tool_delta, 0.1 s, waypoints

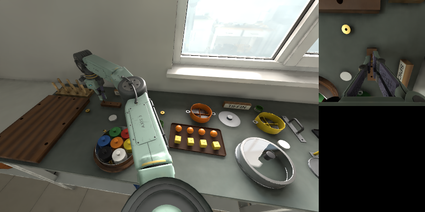R -363 484 570, -1 100 0, 13 0 99, 3. Base. Camera 552, 0 70 71, 100 0 0

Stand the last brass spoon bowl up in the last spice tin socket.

R499499478500499500497 B500500500
